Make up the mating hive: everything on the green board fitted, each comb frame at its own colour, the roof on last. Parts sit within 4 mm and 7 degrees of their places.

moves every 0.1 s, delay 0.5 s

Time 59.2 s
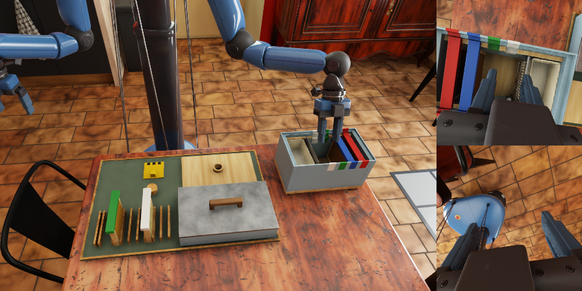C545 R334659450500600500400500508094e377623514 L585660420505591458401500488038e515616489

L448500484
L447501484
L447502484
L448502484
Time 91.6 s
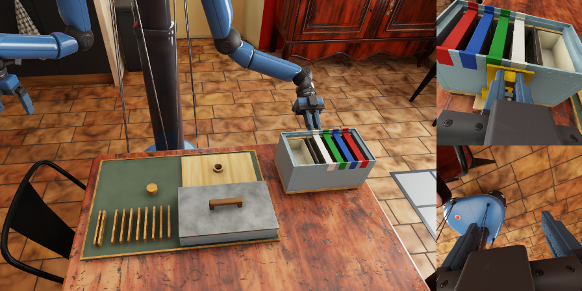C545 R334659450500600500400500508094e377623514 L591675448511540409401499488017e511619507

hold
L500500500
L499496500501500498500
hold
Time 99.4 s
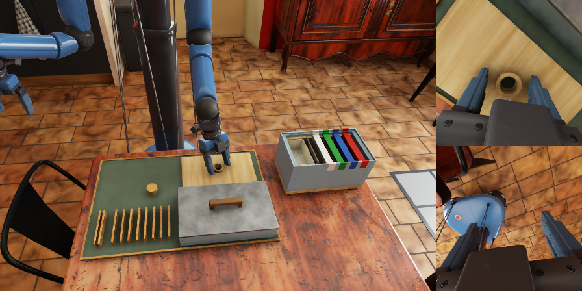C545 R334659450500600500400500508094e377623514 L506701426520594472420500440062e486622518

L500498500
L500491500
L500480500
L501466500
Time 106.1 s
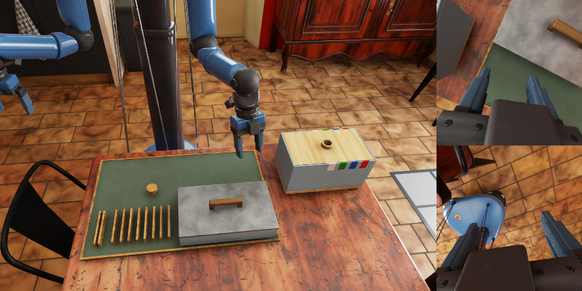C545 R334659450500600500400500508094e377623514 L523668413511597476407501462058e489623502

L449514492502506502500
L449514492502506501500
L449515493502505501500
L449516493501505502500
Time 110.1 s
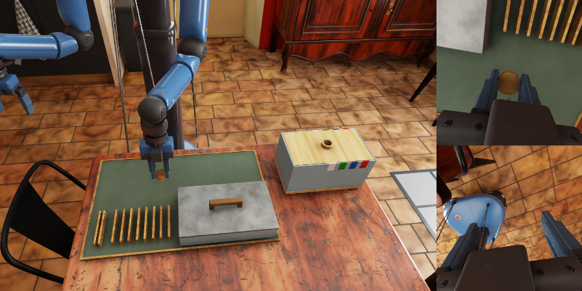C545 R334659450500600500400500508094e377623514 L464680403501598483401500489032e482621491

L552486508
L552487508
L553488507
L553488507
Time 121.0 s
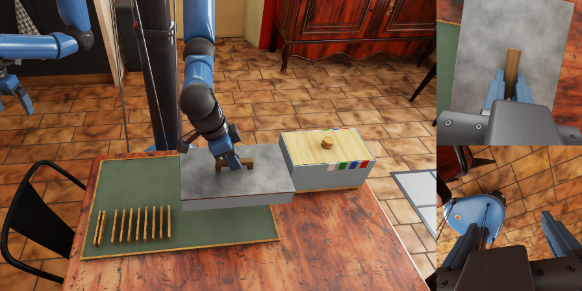C545 R334660450500600500400500508094e377623514 L518642384541591505511501401018e490607458

L546498525
L546497525
L545497525
L545497525
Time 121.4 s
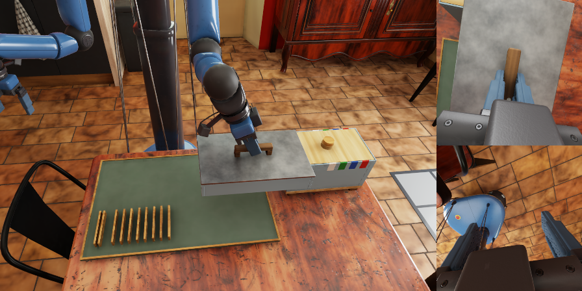C545 R334660450500600500400500508094e377623514 L533638392542591505511500401018e495610464

L545498525
L545498525
L545497525
L545497524
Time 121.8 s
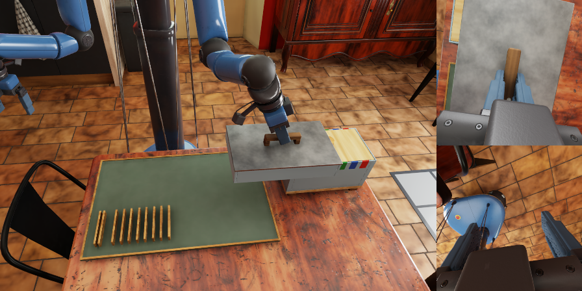C545 R334659450500600500400500508094e377623514 L554638403542591505511500401018e502613470

L543497523
L537499521
L530500517
L520503511
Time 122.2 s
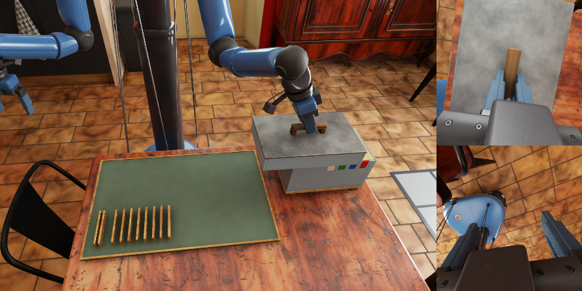C545 R334659450500600500400500508094e377623514 L575638415541591505511500401018e509613474

L510505506
L502503503
L499500501
hold
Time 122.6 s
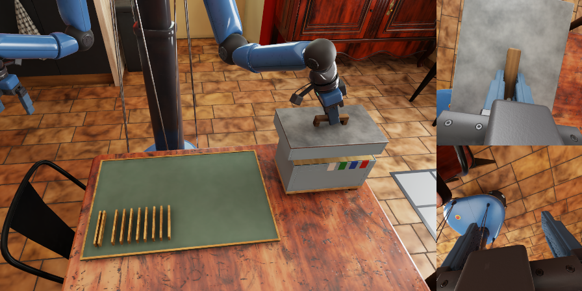C545 R334659450500600500400500508094e377623514 L592639424541591505511500401018e516612477

hold
hold
hold
hold
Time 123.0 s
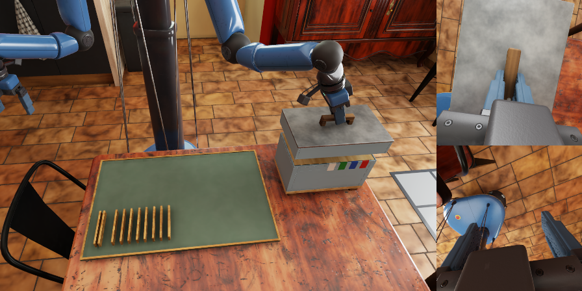C545 R334659450500600500400500508094e377623514 L595641426542591505512500401018e517612478

hold
L499497501
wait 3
L500505500
L500512500
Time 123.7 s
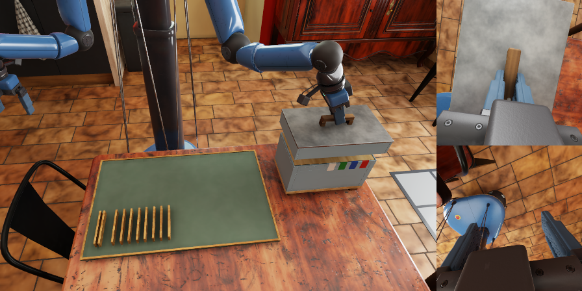C545 R334659450500600500400500508094e377623514 L595641425542591505512500401018e517612478

L499517500
L499517500
L499514500
L499510501
L499508501
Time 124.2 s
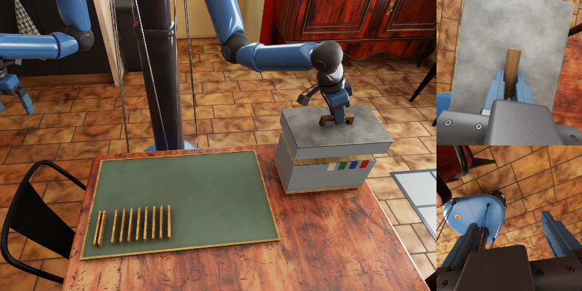C545 R334659450500600500400500508094e377623514 L595643426542591505512500401018e517612478

L499507501
L499505500
L499503500
hold
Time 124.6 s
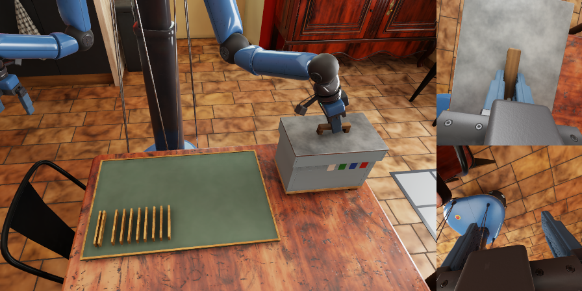C545 R334659450500600500400500508094e377623514 L595651425542591505512500401018e516613479

hold
hold
L500499501500500500514
hold
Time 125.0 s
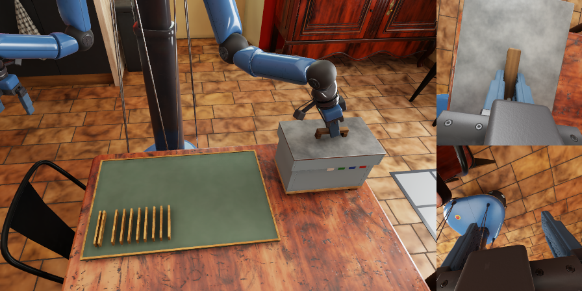C545 R334659450500600500400500508094e377623514 L595655425542591505512500401018e515613480

hold
hold
hold
hold
L500496500
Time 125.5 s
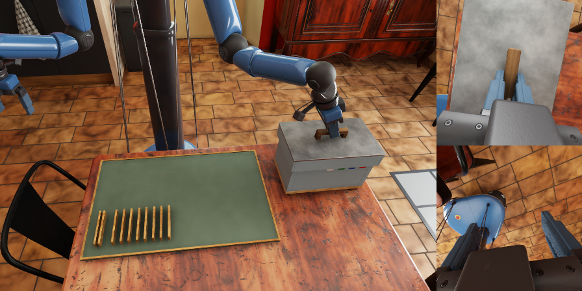C545 R334659450500600500400500508094e377623514 L595655425542591505512500401026e515613480

L500488500
L500478500
L499469500
L500464503500500500540
L501461508500500500540
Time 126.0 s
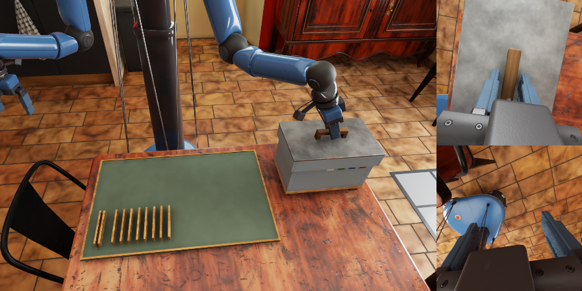C545 R334659450500600500400500508094e377623514 L595654426542591505512500401032e515613480

L502462513500500500540
L502468517500500500540
L501477516500500500540
L501485512501499500531
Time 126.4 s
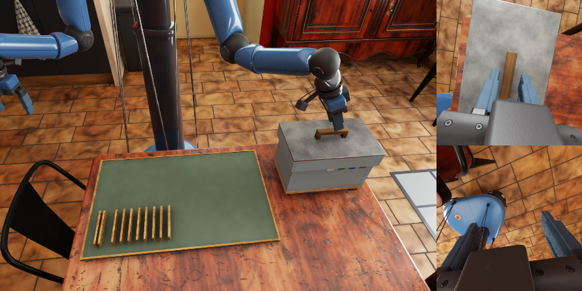C545 R334659450500600500400500508094e377623514 L594641426542591505512500401032e517612478

L501491507
L500496502500500500500
hold
L500500500
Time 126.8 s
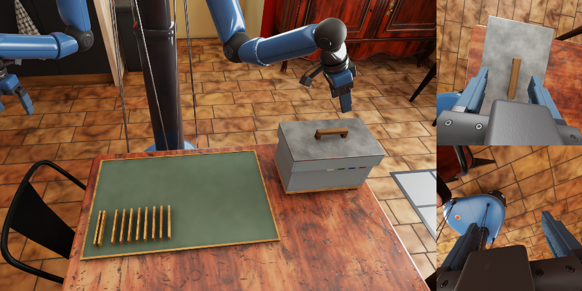C545 R334659450500600500400500508094e377623514 L595627432542591504511499401072e519611479

hold
hold
hold
hold
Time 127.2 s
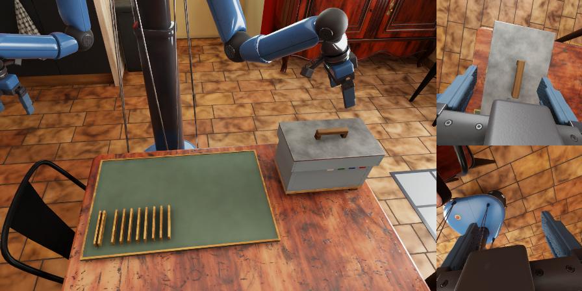C545 R334659450500600500400500508094e377623514 L595625434542591505512500401094e520611479

hold
L501500500
hold
L500500500
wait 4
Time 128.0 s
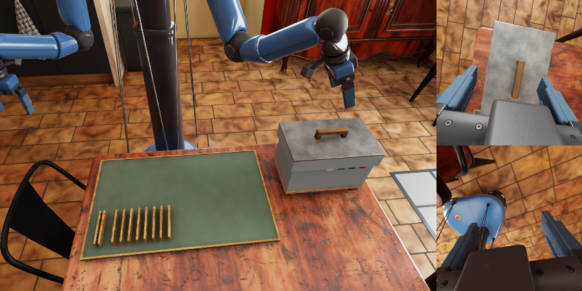C545 R334659450500600500400500508094e377623514 L595625434542591505512500401094e520611479

hold
hold
hold
hold
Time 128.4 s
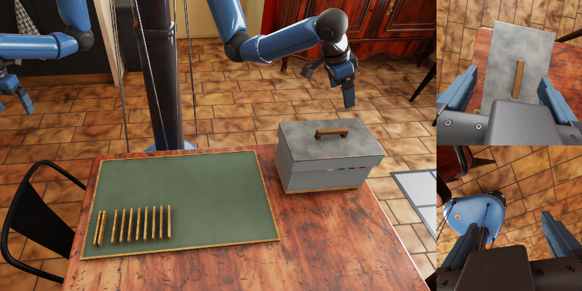C545 R334659450500600500400500508094e377623514 L595625434542591505512500401094e520611479

hold
hold
hold
hold
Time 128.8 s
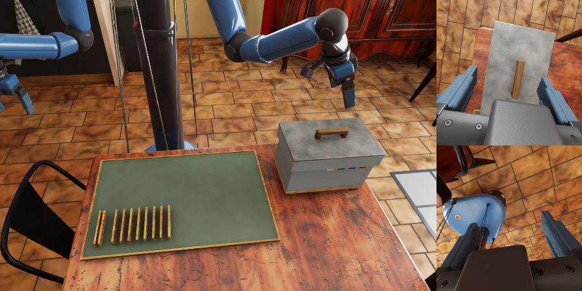C545 R334659450500600500400500508094e377623514 L595625434542591505512500401094e520611479

done
